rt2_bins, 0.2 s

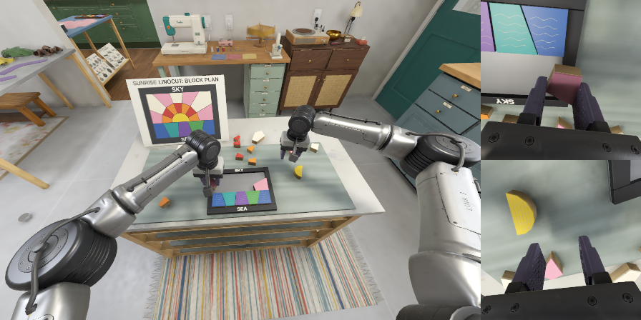R 506 -424 824, 0 0 -100, 58 82 0, 45. L 550 -99 824, 0 0 -100, 52 85 0, 36. Base. Head -29 51. Camera 227 -37 1318, 55 -31 -77, -49 -87 0

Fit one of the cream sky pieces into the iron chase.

0 130 92 128 128 128 115 132 123 119 125 128 128 141 173 128 128 128 128 128
